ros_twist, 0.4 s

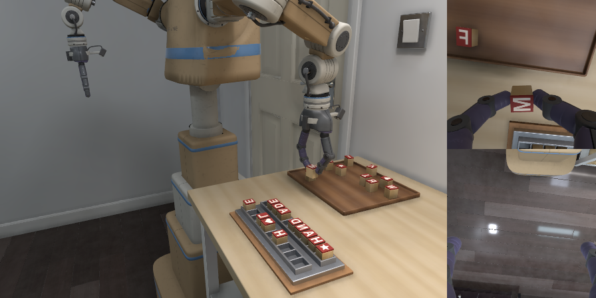R 388 -129 251, 0 0 -100, 0 100 0, 126, tips 0 -74 146, 0 74 147. L -83 511 88, 0 0 -100, -8 100 0, 19, tips 0 18 146, 0 -17 146. Base. Camera 411 1083 395, -38 -86 -33, -91 42 -5

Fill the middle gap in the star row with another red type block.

right_twist: {linear: {x: 0.000, y: 0.000, z: 0.000}, angular: {x: 0.00, y: 0.00, z: 0.00}}
right_gripper: {position: 0.126}
right_thumb: {thumb_x: 0.000, thumb_y: 0.000, thumb_z: 0.000}
right_index: {index_x: 0.000, index_y: 0.000, index_z: 0.000}
left_twist: {linear: {x: 0.126, y: 0.105, z: 0.001}, angular: {x: 0.00, y: -0.01, z: -1.57}}
left_gripper: {position: 0.004}
left_thumb: {thumb_x: 0.000, thumb_y: 0.000, thumb_z: 0.000}
left_index: {index_x: 0.000, index_y: 0.000, index_z: 0.000}
cmd_vel: {linear: {x: 0.000, y: 0.000}, angular: {z: 0.000}}
